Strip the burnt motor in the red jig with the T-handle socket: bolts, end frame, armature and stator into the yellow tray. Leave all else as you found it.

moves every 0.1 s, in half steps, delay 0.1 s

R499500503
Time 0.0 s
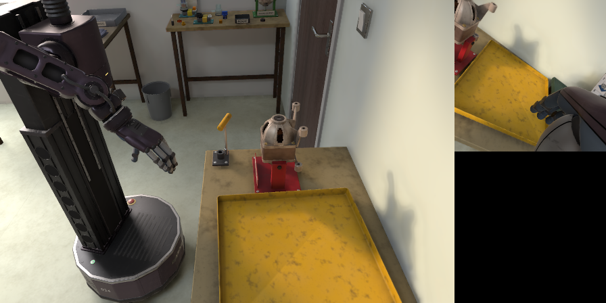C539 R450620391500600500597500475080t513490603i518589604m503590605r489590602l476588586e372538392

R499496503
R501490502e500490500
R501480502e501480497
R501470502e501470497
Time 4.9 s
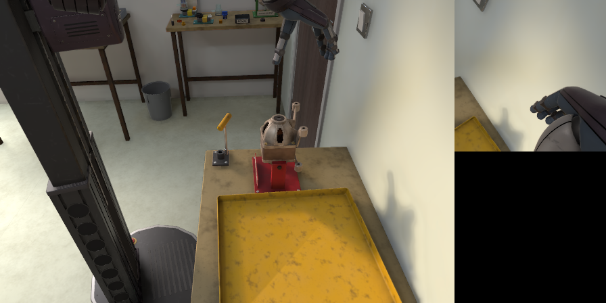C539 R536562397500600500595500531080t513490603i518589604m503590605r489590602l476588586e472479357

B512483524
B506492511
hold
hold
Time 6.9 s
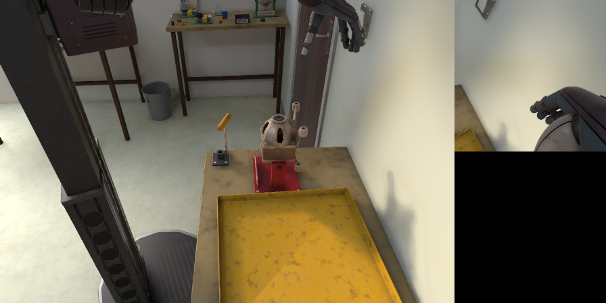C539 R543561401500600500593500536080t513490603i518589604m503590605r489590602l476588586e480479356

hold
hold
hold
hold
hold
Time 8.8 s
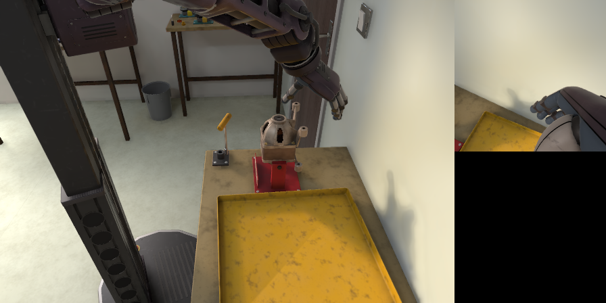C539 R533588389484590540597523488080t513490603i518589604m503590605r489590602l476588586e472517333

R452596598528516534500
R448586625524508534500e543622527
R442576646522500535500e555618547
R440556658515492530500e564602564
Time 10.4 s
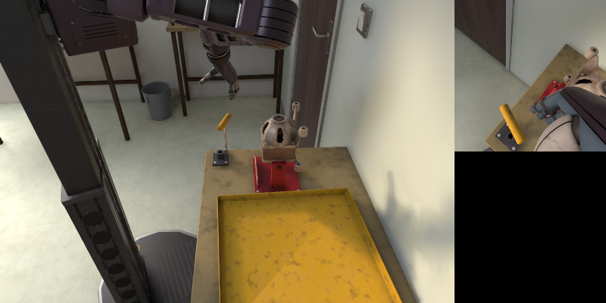C539 R485618476455588516589543514080t513490603i518589604m503590605r489590602l476588586e517544414

R519494507485486458500e491438589
R525490504489488461500e485440578
R527490503492490465500e484450562
R527488501493490471500e483458552
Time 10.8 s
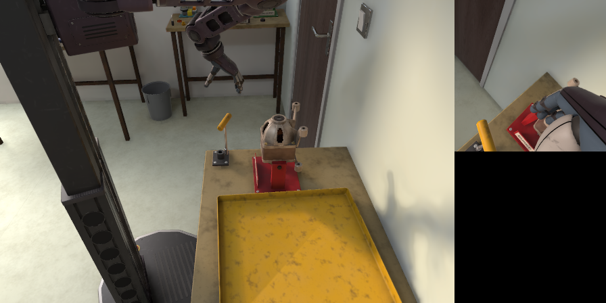C539 R491617476482598504596517520080t513490603i518589604m503590605r489590602l476588586e514531430

R523488502494492477500e484464539
R516490501497496480500e489474528
R510492500498498486500e491484520
R504496501499498494500
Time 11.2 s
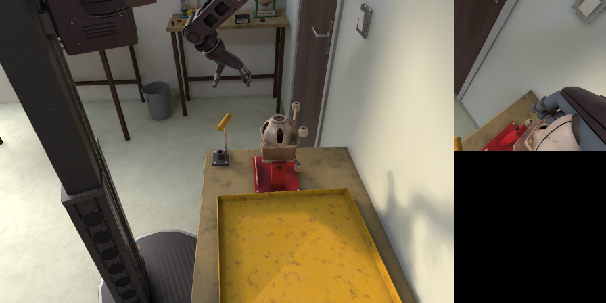C539 R496615476499600500597501525080t513490603i518589604m503590605r489590602l476588586e511526437

hold
hold
hold
hold
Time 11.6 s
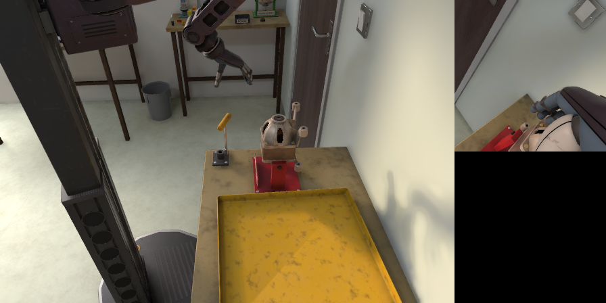C539 R496614476500600500597500525080t513490603i518589604m503590605r489590602l476588586e511525437

hold
R496500501
hold
R496498501
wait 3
R497512505499506504500t500505501i500495501m500495500r500495500l500497502
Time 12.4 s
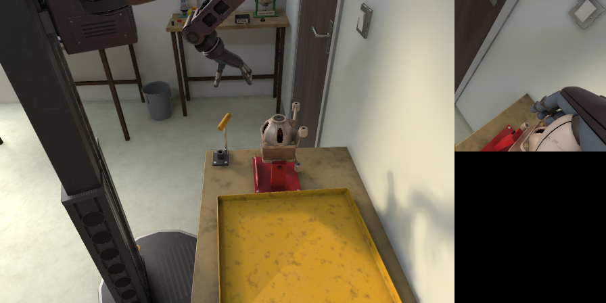C539 R496614476500600500597500525080t513490603i518589604m503590605r489590602l476588586e511525437

R497526507498514511500
R495548509497524521500t500505501i500494501m500495500r500495500l500497502
R494566513499532529500i500499500m500499500r500496500l500497502
R494580513502536534500t500509502i500496501m500498501e502580477
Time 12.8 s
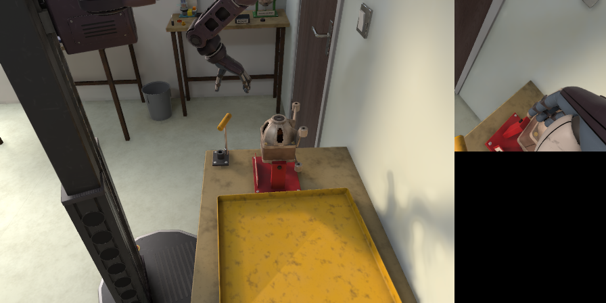C539 R495624478486599500599514509076t513495605i518583606m503584605r490584602l476584588e512534436

R494584513504540534500t500502500i500499500m500497500e501598459
R494582511506540534500t500507501i500497501e493602459
R493574509507536531500t500514501i500493501m500496500e487588462
R495558507506528523500t500497500i500502500m500501500e485568470
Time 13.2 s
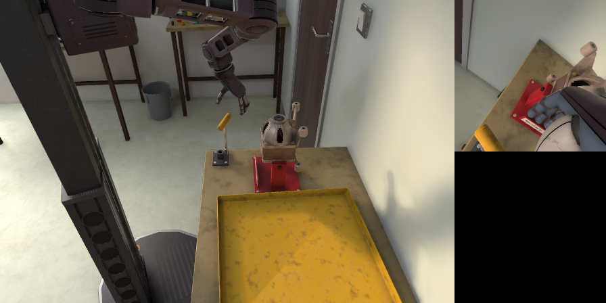C539 R494641481462592510591539483063t513504606i518579607m503581605r490582602l476583589e510554428

R497536505504518513500t500493499i500503499m500501500e488546480
R496516503503508506500
hold
hold
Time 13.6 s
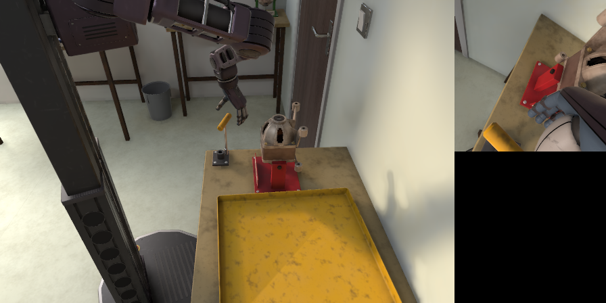C539 R493646481457589516586545476071t513498605i518581606m503582605r490582602l476583589e509560426

R496506503
R492516503
R487528506
R483536507e479534506
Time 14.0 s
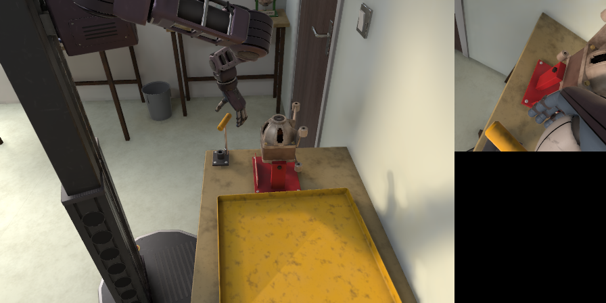C539 R492649482458589516586545476072t513497605i518582606m503582605r490582602l476583589e507563427

R479544508e472546503
R477546508e469544507
R477546508
R477544510
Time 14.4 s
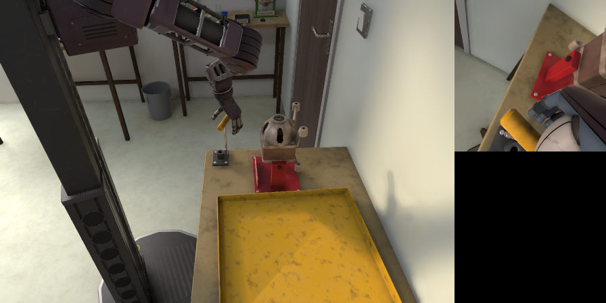C539 R488659484457589516586545476072t513497605i518582606m503582605r490582602l476583589e501572428

R481536507
R487526504
R490516504e483520497
R494508501e488518492
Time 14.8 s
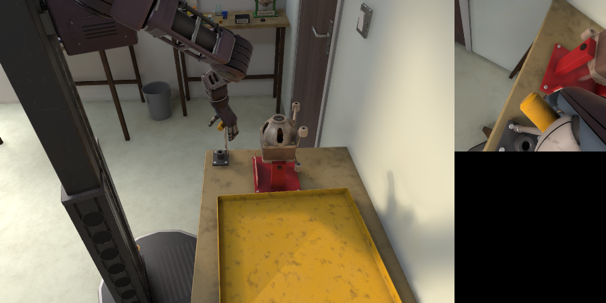C539 R485665485458589515586545476072t513497605i518582606m503582605r490582602l476583589e496577430

hold
hold
R498500502
hold
hold
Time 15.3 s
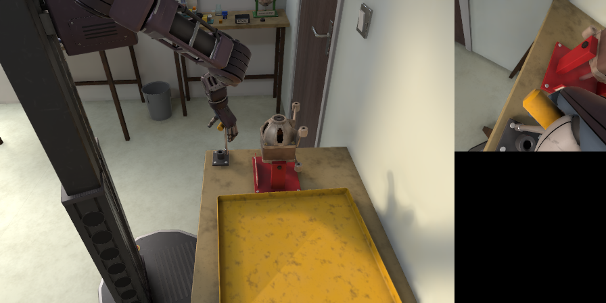C539 R485666485458589516586545476072t513497605i518582606m503582605r490582602l476583589e495578429

R500504500
R502508498
R502508498
R502508498
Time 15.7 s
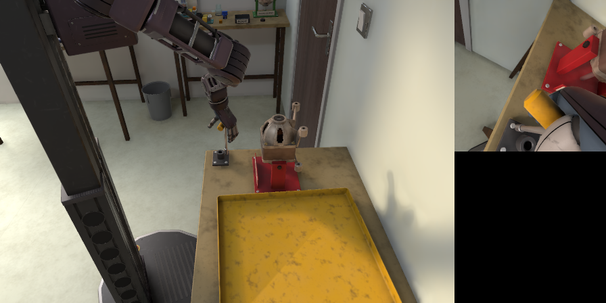C539 R485667485458589516586545476072t513497605i518582606m503582605r490582602l476583589e495578429

hold
R500502500
hold
hold
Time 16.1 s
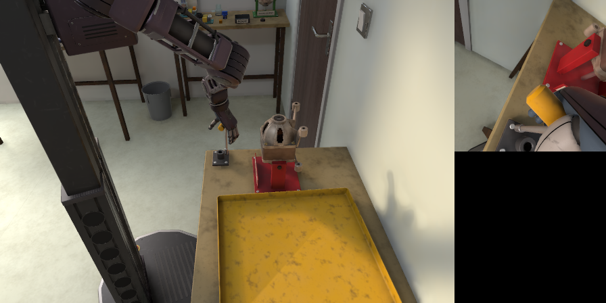C539 R485668484458589516586545476072t513497605i518582606m503582605r490582602l476583589e495579429

Rt499492498i500496500m500499500r500494500l501495502
Ri500486501r500485501l498492503
Ri501486502r498487501l497487504
Ri502485500r498485499l498486503
Ri502485499r499486498l499486502
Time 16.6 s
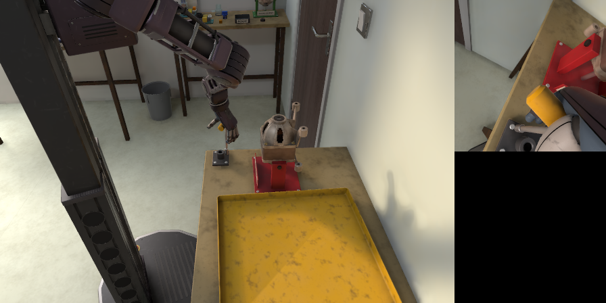C539 R485668484458589516586545476072t512490603i518569607m503581605r488568603l474572592e495579429

Ri501485498r501486497l501487501
Ri499486497r502487496l502487500
Ri498486496r502487495l504488499
Ri498487495r501488494l504488498
